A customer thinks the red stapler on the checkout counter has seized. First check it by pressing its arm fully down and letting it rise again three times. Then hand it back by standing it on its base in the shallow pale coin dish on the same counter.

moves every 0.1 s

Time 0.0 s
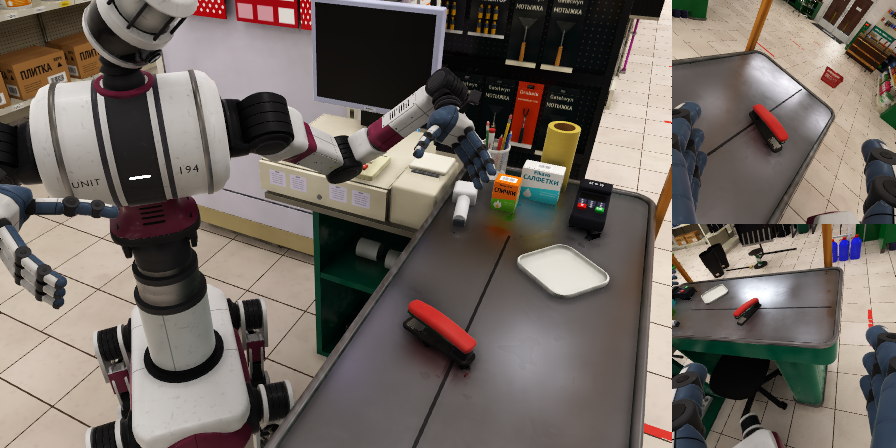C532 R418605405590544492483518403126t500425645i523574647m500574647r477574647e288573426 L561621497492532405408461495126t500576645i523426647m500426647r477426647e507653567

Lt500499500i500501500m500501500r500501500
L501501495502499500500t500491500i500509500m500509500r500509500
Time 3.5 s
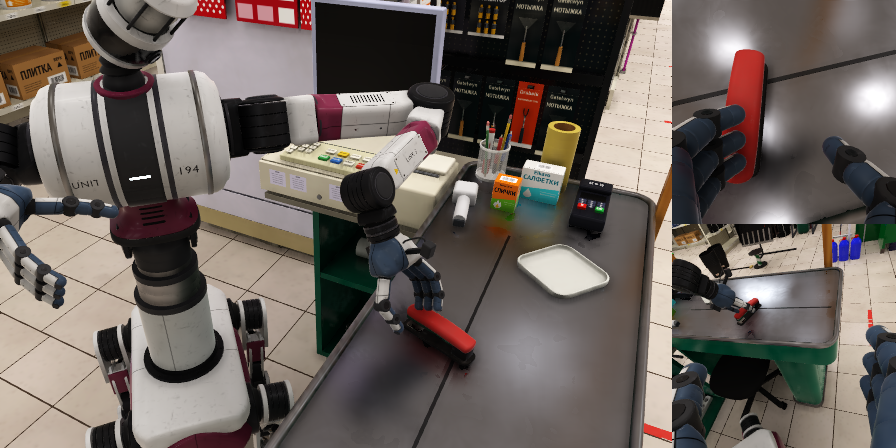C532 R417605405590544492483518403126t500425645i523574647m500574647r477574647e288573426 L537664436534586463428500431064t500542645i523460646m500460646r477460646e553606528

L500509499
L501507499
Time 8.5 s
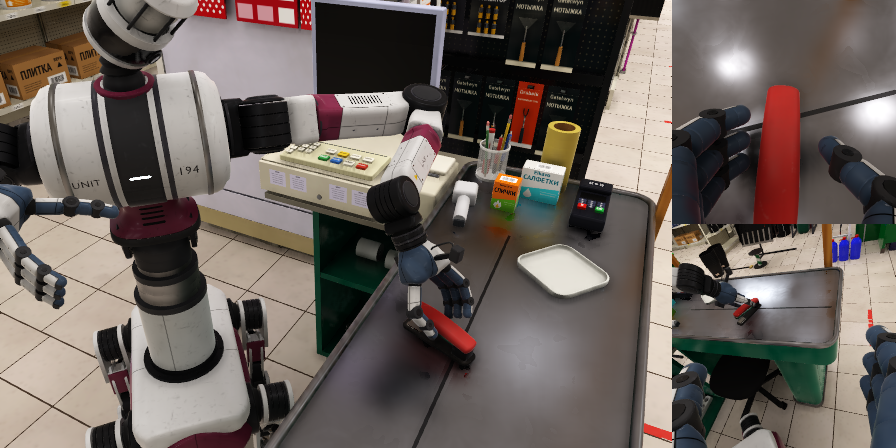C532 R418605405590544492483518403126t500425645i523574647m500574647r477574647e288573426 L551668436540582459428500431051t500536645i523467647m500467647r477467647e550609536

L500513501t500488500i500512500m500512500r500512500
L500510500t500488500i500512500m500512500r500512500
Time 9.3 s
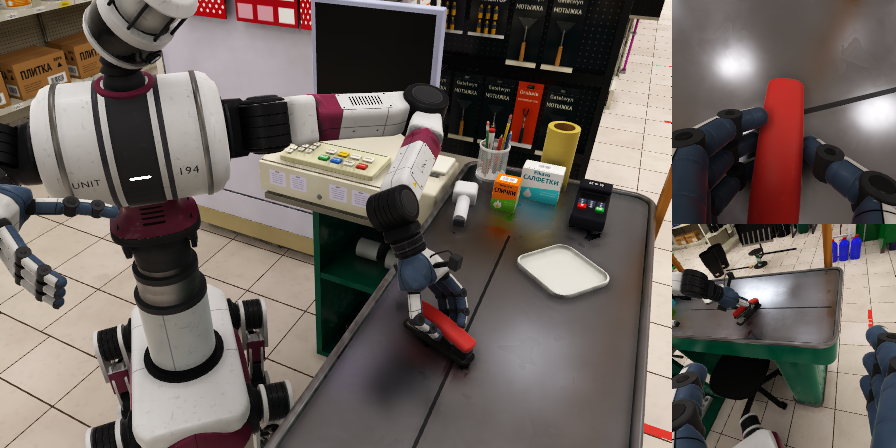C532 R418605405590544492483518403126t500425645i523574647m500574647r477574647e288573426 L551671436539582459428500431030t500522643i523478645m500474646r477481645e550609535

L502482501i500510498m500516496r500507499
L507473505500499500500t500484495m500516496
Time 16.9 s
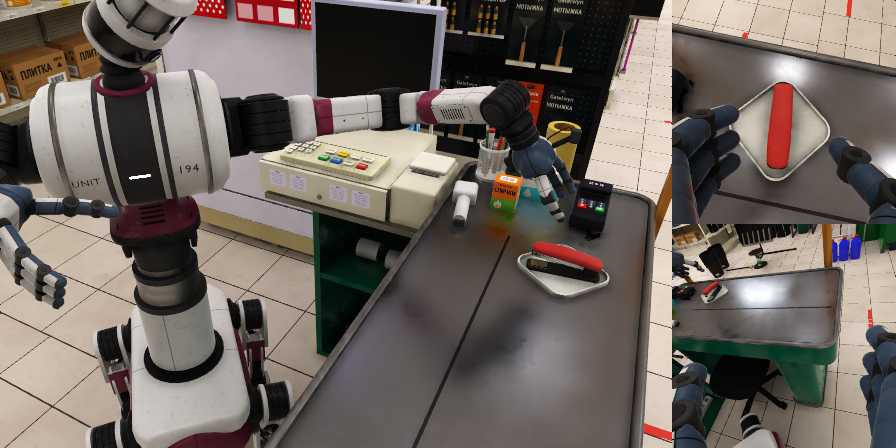C532 R418605405590544492483518403126t500425645i523574647m500574647r477574647e288573426 L616640491555581480466501406073t500546645i523455647m500455647r477455646e536617561

done
